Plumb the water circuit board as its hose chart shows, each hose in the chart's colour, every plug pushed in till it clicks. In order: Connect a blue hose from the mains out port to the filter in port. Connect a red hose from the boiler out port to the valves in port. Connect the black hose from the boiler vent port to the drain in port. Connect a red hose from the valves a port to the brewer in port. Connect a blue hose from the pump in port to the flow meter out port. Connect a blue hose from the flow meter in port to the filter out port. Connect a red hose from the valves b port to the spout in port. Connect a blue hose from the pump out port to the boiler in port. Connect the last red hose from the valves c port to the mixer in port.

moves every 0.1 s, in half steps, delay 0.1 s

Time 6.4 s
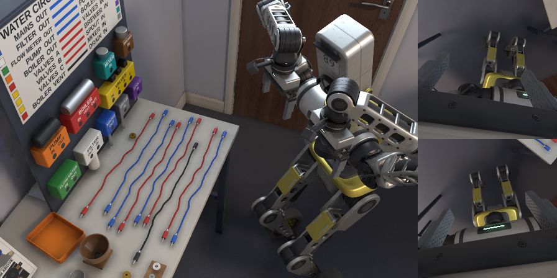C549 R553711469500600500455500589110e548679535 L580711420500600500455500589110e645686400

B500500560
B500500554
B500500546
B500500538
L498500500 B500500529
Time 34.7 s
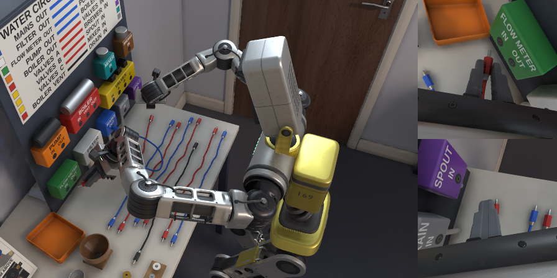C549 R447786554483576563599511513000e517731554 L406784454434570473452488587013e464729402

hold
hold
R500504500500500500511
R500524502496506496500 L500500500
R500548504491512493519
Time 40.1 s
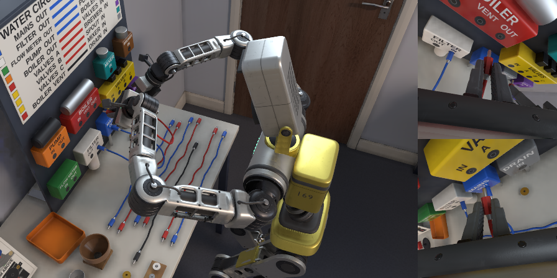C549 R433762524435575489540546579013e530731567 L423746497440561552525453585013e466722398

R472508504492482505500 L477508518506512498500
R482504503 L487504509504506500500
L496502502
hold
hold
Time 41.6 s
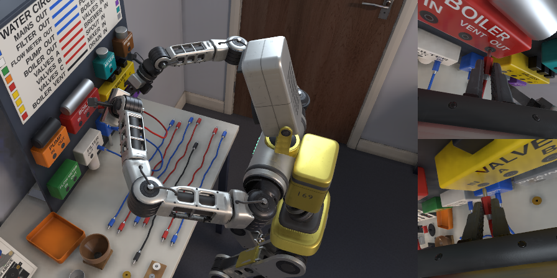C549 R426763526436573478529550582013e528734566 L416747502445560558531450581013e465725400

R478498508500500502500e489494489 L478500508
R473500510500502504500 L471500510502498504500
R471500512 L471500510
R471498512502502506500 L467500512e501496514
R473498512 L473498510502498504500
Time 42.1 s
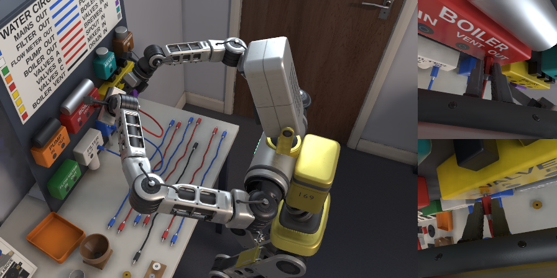C549 R423763527437574478529550582013e525734563 L413746503445560558531450581013e465726403

R479498510
hold
hold
R486500505496500496500 L480500505504498504500
R490502503493496490500 L484500505
R482502505495496492500 L478500508502498504500
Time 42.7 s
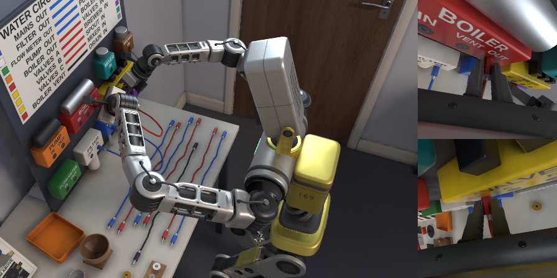C549 R422763527438575477529549582013e523734562 L413746503445561558531451581013e465724404

R475502510500500500500 L469500510502498504500
R473502510500502504500 L467500510
hold
hold
L478500508
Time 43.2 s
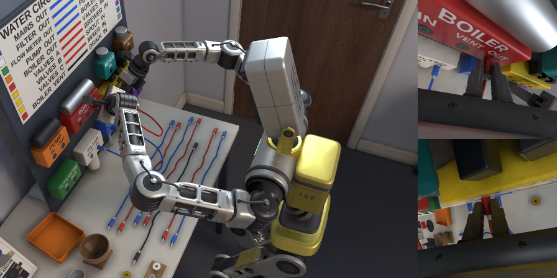C549 R422763527444578474530549582013e521734559 L413746503446561557530451582013e465725405

L484500505504498504500
L476500508
L465500513
L463500513
L463500513505498508500
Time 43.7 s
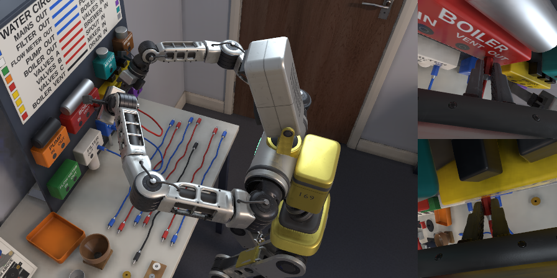C549 R422763527444578474530549582013e521734559 L413746503446562557530451582013e465725405

hold
hold
L476500508504498504500
L484498505502500502500
L474498508
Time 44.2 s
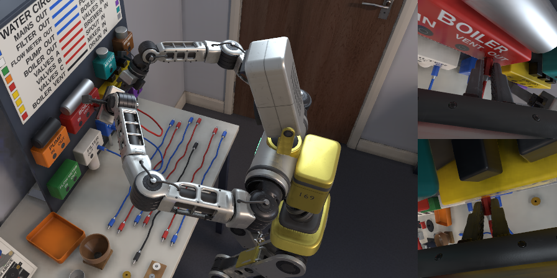C549 R422763527444578474530549582013e521734559 L413746503446562557530451582013e465725405

L463498513
L459498513504498504500
hold
hold
hold
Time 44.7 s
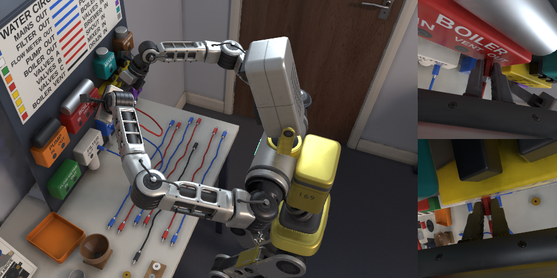C549 R422763527444578474530549582013e521734559 L413746503448564557530451582013e465725406

R488500505500502504500 L482500505504498504500
R500500500500500502500 L498500500500500500500
R504500500500500500500 L502500500
R502500500500500500510 L502500500500500500510
R502500500500500500508 L500500500500500500508
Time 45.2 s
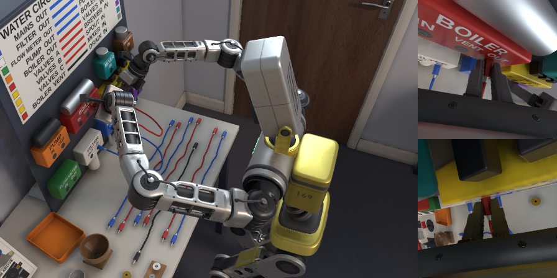C549 R422763528444578474530549582015e522734560 L413746503448564557530451582023e465724405

hold
hold
R502496500 L504498498
R518482505502502500500 L511482485
R541466511502504500500 L520464467500498500500
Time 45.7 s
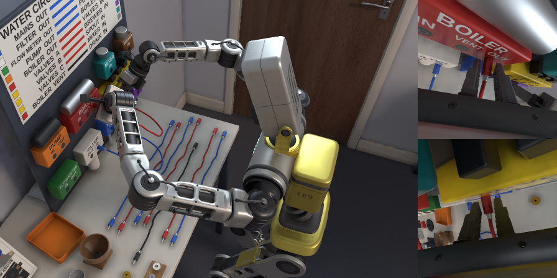C549 R423763527444578474530549582021e522734560 L413746503449564557530452582021e465724405

R563458518504512500500 L526456442498492500500
R574466523506520498500 L529466424496486500500
R576500521508528497500 L524498412494478500500
R573534517508534495503 L519534406490470499503
R569558511510536495500 L515558407488466497500
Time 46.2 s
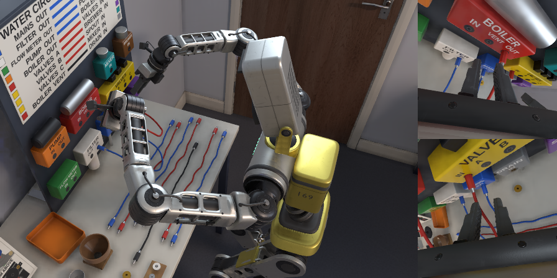C549 R441757532441580488544544578022e535728569 L420741484442566548520454587021e468719391

R565566509510536495500 L516566409490464497500
R563568508510536493500 L516570409490464497500
R561568508508536493500 L518572411490464495500e510510465
R559568506508536493500 L518572415490462495500e508508471
R556566504507536491500 L518570417490464495500
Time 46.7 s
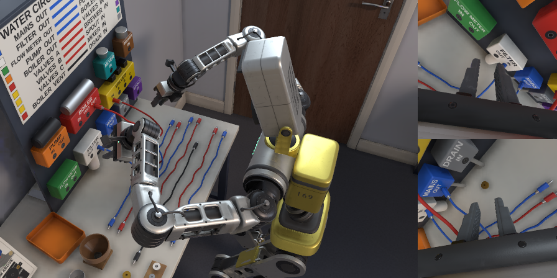C549 R458775534445582514569536562024e542729574 L424758460433571521489462592024e471722378

R554560500507536491500 L520568418489464493500
R554556496507538491500e473500484 L522564420489464491500
R552548492507538491500 L523560424489464491500
R547542491507536489503 L525558424489464491503
R543538487505536488500 L527556428491464489500
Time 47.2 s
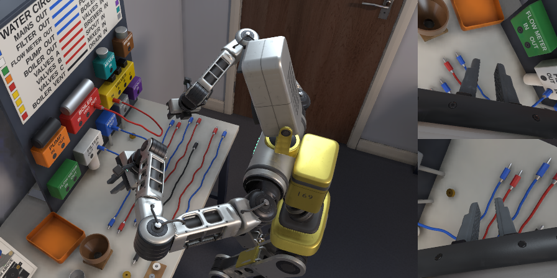C549 R472789534460584536589527537024e537730572 L430775439435576492457472586024e472726372

R543534485505536488500 L529552432491466489500
R541526483505536488500 L531550434491466489500
R537520479505536488500 L534548437493466486500
R534516476503536488500e459500463 L534546439493466486500
R532516476503534488500e463488461 L534546441493466486500
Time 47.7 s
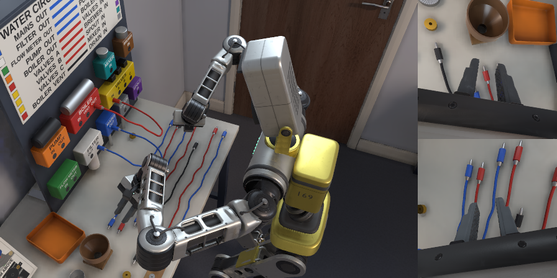C549 R482797529483585549599515507027e527733564 L438789421451581468429484569027e473732369

R532518476501534488500e467486460 L532544446495466486500
R530522476501536486500e469484460 L532546448497466486500
R526524476501534488500e474498470 L531546454499468486500
R521524478499530490500e478514477 L527542462499470488500
R517524483499524490500 L520536475497476490500
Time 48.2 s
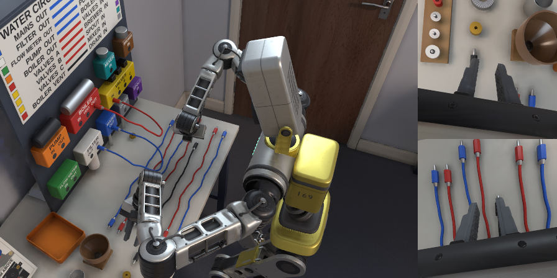C549 R490802523509585552597504476027e518730554 L446801407473584453411496545027e474737365

R511520487499518492500 L515526483498484494500
R505512492500510496500 L507514491500492496500
L502504498
hold
hold
R500514502 L500514500
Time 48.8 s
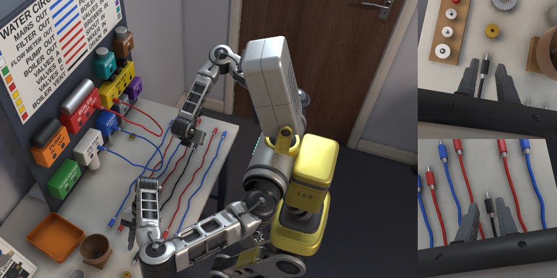C549 R492806520519584550594500465027e515734552 L449806404482585450406500535027e474740364

R500530502 L500528502e494504506
R500538500498500500500 L500538502500498500500e493504509
R500536500 L498536500e494510506
R500528500 L500528500e496512504
R500516500 L500516500
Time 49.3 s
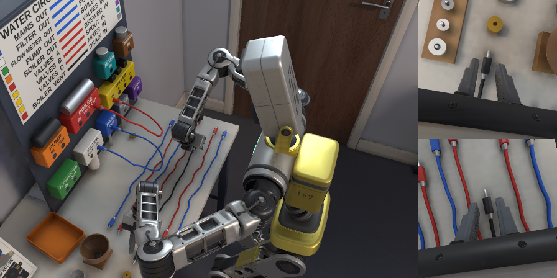C549 R492814521519585549594500465027e514739551 L449814404482585450406500534027e473742366

hold
R500502500 L500502500
R500500500500500500494 L500500500500500500494
hold
R500500500
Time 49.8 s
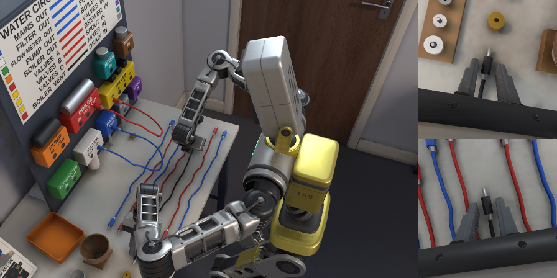C549 R492815521519585549594500465022e514739551 L449815404482585450406500534027e473742366

hold
hold
hold
R500500500500500500479 L500500500500500500479
hold
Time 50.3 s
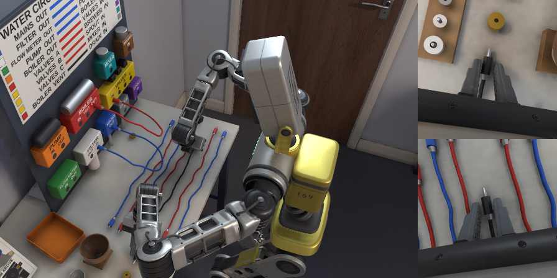C549 R492815521519585549594500465021e514739551 L449815404482585450406500534021e473742366

hold
hold
R498496500 L500496502
R496474496500498502500 L497476508502504502500
R491448493500494502500 L493450515502506502500
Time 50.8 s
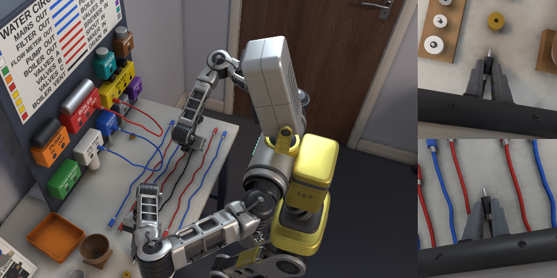C549 R492814521519585549594500465013e514739551 L449814405482585450406500535013e473742366

R490420495502490504500e507438491 L483426517500510504500
R484404499502484504500e518416493 L473412522500514504500
R476406504502476506500e522426498 L470410536502524506500
R470422508503470508500e522448502 L469416550505530508500
R467442508503466510500 L474428562505534510500
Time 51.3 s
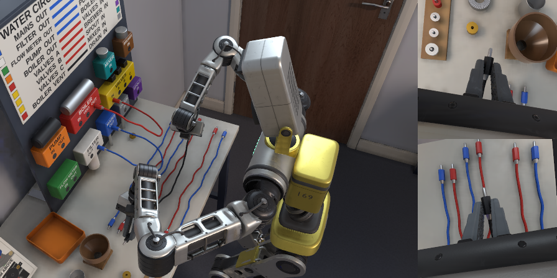C549 R487791520504585553598505483013e518721551 L442791413469585457414494551013e473733367

R464458507501464510500 L479440568507536510500
R462468505499464510500 L483450571509536509500
R462474507499464510500 L485454573509536509500
R462478507499464510500 L485458573509536507500
R460482507499464512500 L485458573509536507500
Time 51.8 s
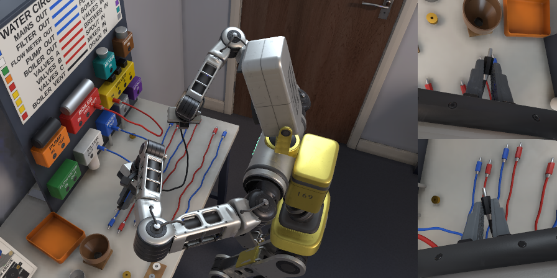C549 R478783522482584551598514513013e523717553 L438779430452584474434485573013e472728372

R459484509497464512500 L483458573509536507500e497478520
R459488511497464510500 L483456571510536505500
R457490515497464510500e527518536 L483456571510536505500
R453494515495464510500 L481456570512536505500
R451498517493464511500 L479454570512536505500
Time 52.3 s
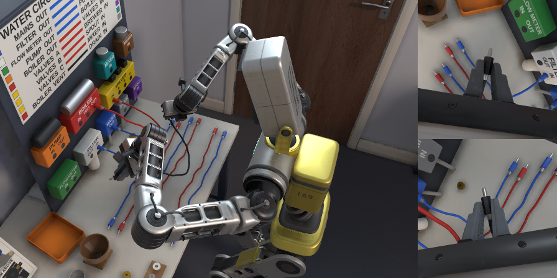C549 R465779525456582537585525546013e531720563 L433766451443582502465474590013e471722379

R449500520493464511500 L477454570512536503500
R448502524493464513500 L475452568512534503500
R446504528491466511500 L475452566512534503500
R446508530489466511500 L473452566514536501500
R444512528489466509500 L471454566514536501500
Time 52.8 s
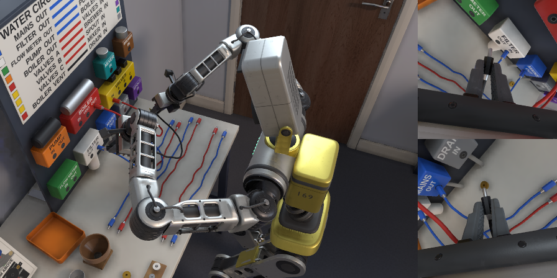C549 R453779531441580516566535567013e537725570 L427754468445579526493464593013e470721382

R444516526489464509500 L471460566514536499500
R444520526489464509500 L468468564514534499500
R450526524489468509500 L468478560512532499500
R455528519490470507500 L470490554510530499500
R465528513492476505500 L475500544508526499500
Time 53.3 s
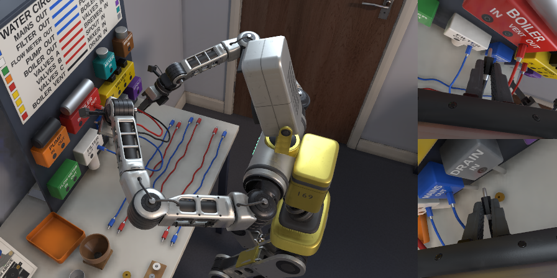C549 R437786538435575486538548580013e539737574 L419746486460575552523453585013e466725393

R474526508494482502500 L480508531508518499500
R488514503498490502500 L487506515504510500500
R496504500 L496502504
L500500500500500500500
hold
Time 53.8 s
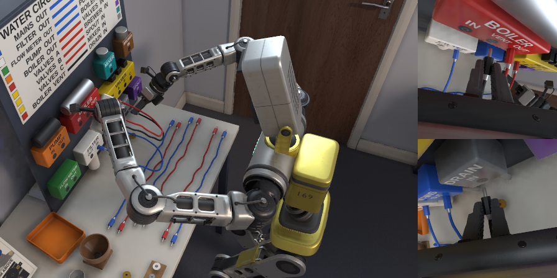C549 R434789540435573479530550581013e537740573 L416747490465573558530450581013e465727396

hold
hold
hold
R494500502498496496500 L494498500500502500500
R486498505497494492500 L486496503
R482500507 L482498505500502500500
